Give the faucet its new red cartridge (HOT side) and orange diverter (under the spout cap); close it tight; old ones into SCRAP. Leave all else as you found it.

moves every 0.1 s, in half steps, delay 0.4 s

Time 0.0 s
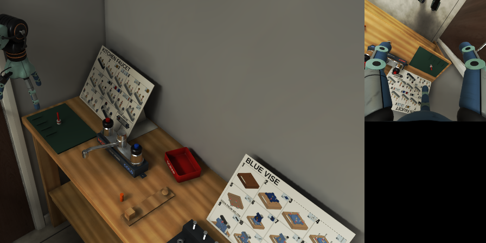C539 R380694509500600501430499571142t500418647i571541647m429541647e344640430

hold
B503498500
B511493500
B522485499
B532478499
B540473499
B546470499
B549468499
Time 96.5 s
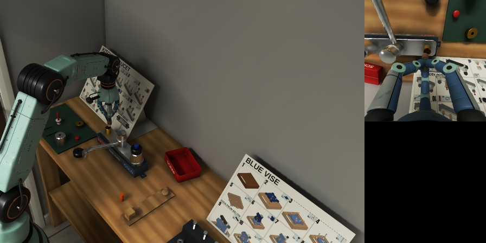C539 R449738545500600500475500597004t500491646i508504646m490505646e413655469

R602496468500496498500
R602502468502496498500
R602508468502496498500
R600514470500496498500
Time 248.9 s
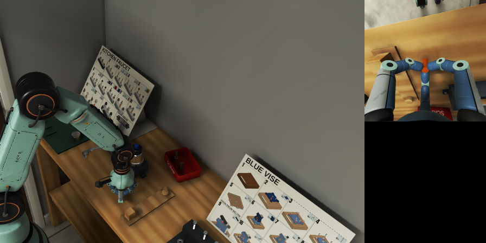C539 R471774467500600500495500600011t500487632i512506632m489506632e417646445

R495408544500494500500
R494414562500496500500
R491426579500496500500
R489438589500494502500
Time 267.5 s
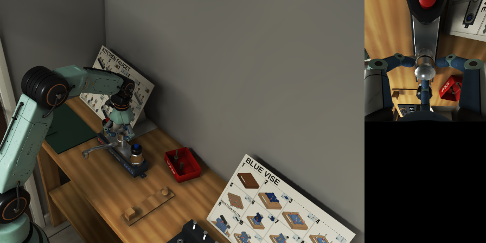C539 R463752528500600500594500534046t500469633i527516633m474515633e417653464

R500500500500390500500
R500500500500388500500
R500500500500390500500
R500500500500392500500
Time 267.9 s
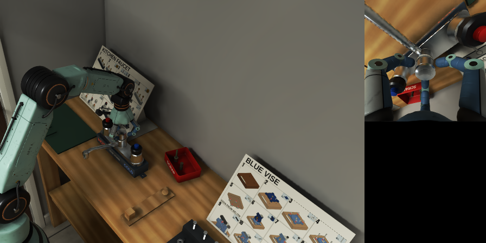C539 R463752528500600500538500593046t500469633i527516633m474515633e417653464

R500500500500390500500
R500500502500388500500
R500500502500390500500
R498500500500392500500
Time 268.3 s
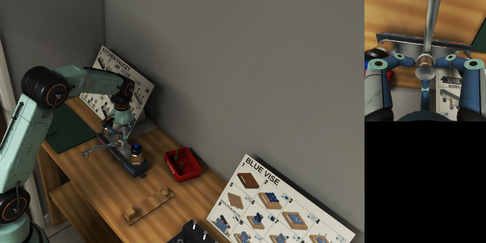C539 R463751528500600500457500590046t500469633i527516633m474515633e417653464

R498500500500390500500
R500498500500390500500
R500500500500390500500
R500500500500396500500
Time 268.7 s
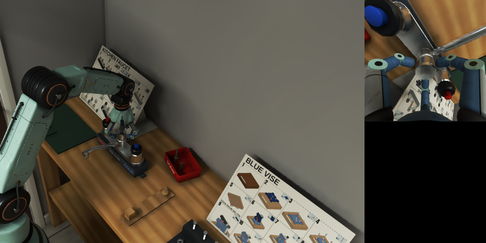C539 R463751528500600500404500528046t500469633i527516633m474515633e417653464

R500500500500436500500
hold
hold
R500500500500500500500
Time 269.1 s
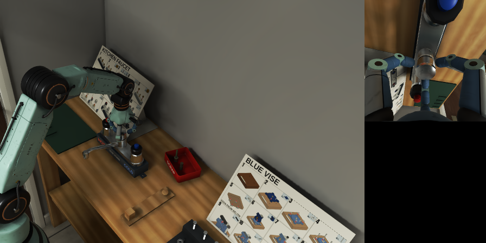C539 R463751528500600500414500449046t500469633i527516633m474515633e417653464

hold
Rt500504500i496497500m504497500
hold
Ri496497500m504498500
Rt500505500i495497500m505498500
Rt500505500i500500499m505498500
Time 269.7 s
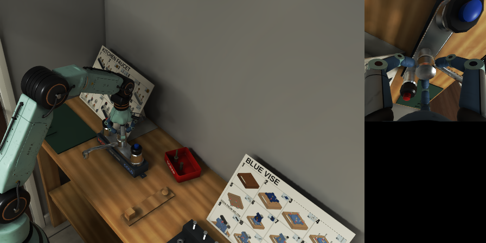C539 R463751528500600500426500433046t500469633i526516633m474515633e417653464

R500500500m500500499
Rt500502498i494497496m505497496
Rt500505496i488494494m509495494
R500500498500508500500i488493494m511494494
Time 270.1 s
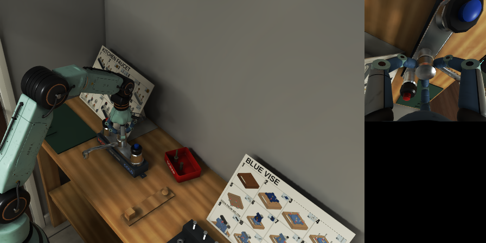C539 R463751528500600500425500433036t500474633i523513633m478512633e417653464

R500498500500546500500i490494495
R500498500500588500500m510495495
R500498500500606500500t500506497i489495495
R500498500500610500500t500507496i488494494m511494494
R500500500500610500500t500509496i486494493m513493493
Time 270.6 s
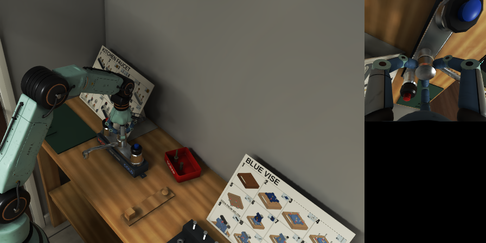C539 R463752528500600500424500435034t500475632i522512632m479512632e417653464

R500500500500610498500t500509495i486493492m513493492
R500498500500610500500
R500498500500610500500i486493493
R500500500500612500500
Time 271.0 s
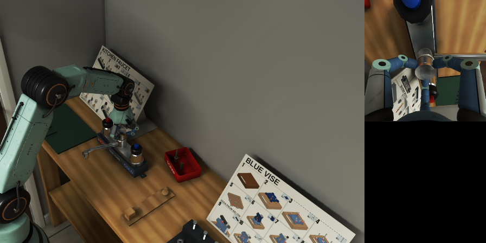C539 R463752528500600500400500503034t500475632i522512632m479512632e417653464

R500498500500612500500
R500498500500610500500
R500500500500610500500
R500500500500610498500
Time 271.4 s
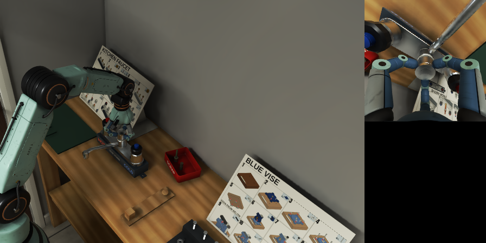C539 R463752528500600500434500575033t500475632i522512632m479512632e417653464

R498498500500610498500
R498498500500610500500
R500500500500610500500
R500500500500610500500
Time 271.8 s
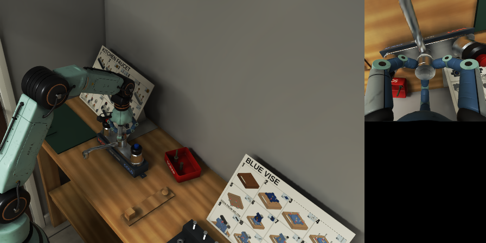C539 R463752528500600500512500599033t500475632i521512632m479511632e417653464

R498498500500610500500
R498500500500610498500
R498500502500610498500
R500498502500610500500
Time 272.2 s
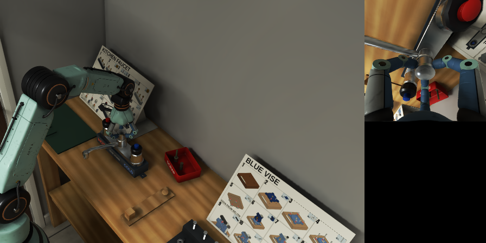C539 R463752528500600500582500557033t500475632i521512632m479511632e417653464

R500498502500610500500
R500500502500610500500
R500500502500612500500
R500498502500610500500
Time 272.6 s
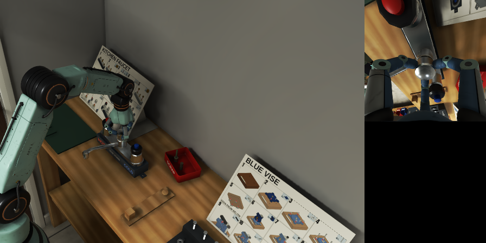C539 R463752528500600500598500479033t500475632i521513632m479512632e417653464

R500498502500610498500
R500500502500612498500
R500500502500602500500
R500498500500562500500
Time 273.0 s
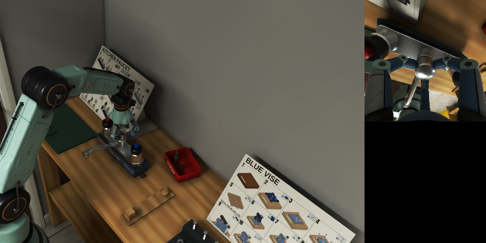C539 R463752528500600500550500413033t500475632i521513632m479511632e417653464

R500498500500522500500
Rt500507496i489493494m512495493
Rt500506497i491495496m510496495
Rt500504498i493496497m508497497
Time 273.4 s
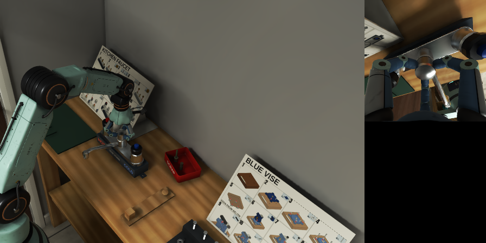C539 R463752528500600500471500404033t500475632i521512632m479512632e417653464

Rt500502499i497499499m503499499
Rt500499500i501500500m499500500
Rt500497500i502501500m498501500
Rt500495500i504502500m496502500
Rt500494500i504503499m495503499
Rt500497500m496503499
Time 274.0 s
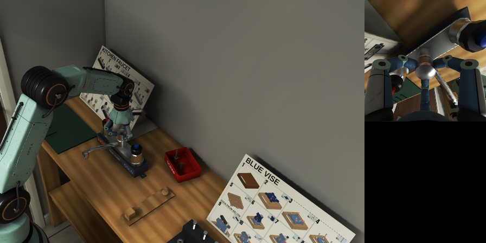C539 R463752528500600500462500407035t500475632i522513633m478512633e417653464

Ri502501500m498502500
R500500500500494500500
R500500500500454500500
R500500500500412500500
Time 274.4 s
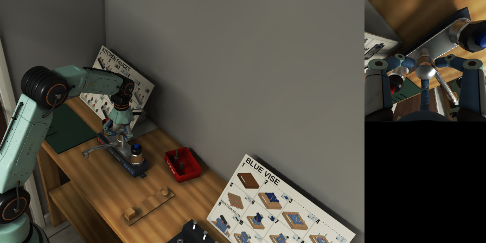C539 R463752528500600500462500407045t500469632i526515633m474514632e417653464

R500502500500394500500
R500500500500392500500
R500500500500390502500
R500500500500388502500
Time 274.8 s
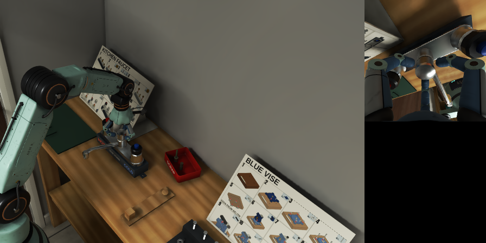C539 R463752528500600500485500401047t500469632i527516633m473516633e417653464

R500500500500390500500
R500500500500390500500
R500500500500392500500
R500500500500392500500
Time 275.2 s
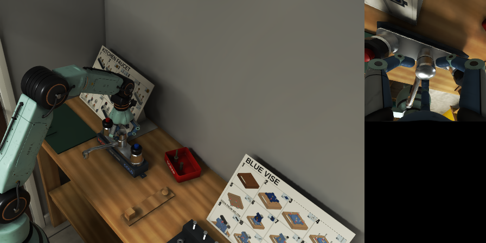C539 R463752528500600500562500422047t500469632i527516633m473516633e417653464

R500500500500390500500
R500500500500390500500
R500500500500392500500
R500500500498392500500
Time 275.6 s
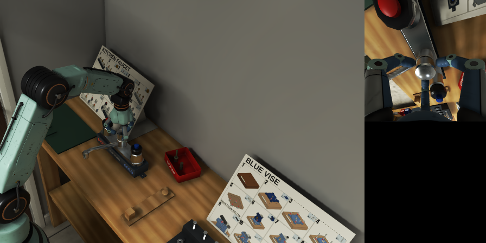C539 R463752528500600500600500494047t500469632i527516633m473516633e417653464

R500500500498390500500
R500500500500390502500
R502500500500390502500
R502500500500390500500
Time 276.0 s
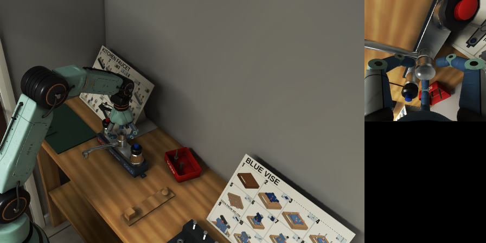C539 R463752528500600500572499570047t500469632i527516633m473516633e416653463

R500500500500390500500
R498500500500390500500
R500500500500390500500
R500500500500390500500
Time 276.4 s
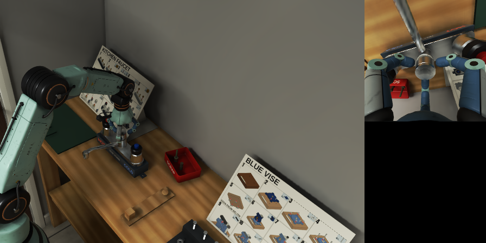C539 R463752528500600500497500600047t500469632i527516633m473516633e417653464

R500500500500390500500
R500500500500390500500
R500500500500390500500
R500500500500392500500
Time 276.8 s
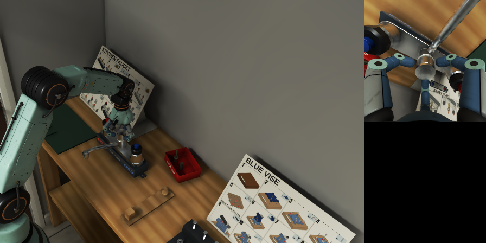C539 R463752528500600500424500565047t500469632i527516633m473516633e417653464

R500500500500390500500
R500500500500398500500
R500500500500436500500
hold
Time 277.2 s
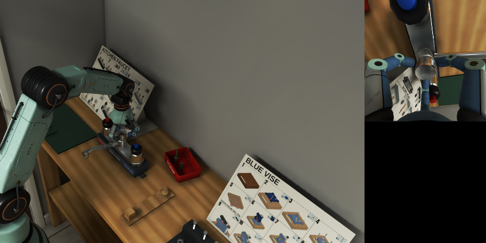C539 R463752528500600500401500487047t500469632i527516633m473516633e417653464

R500500500500496500500
hold
hold
Rt500504500i495498500m504497500
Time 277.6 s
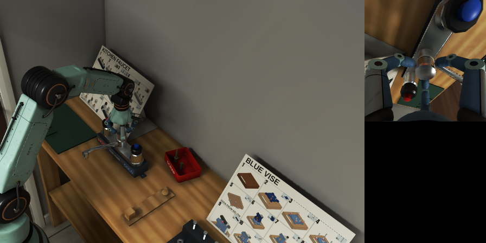C539 R463752528500600500425500434047t500469632i527516633m473516633e417653464

hold
Ri495497500m504497500
Rt500506500i496497500m505498500
Ri498499500m505498500
Rt500501501i500500499m501500500
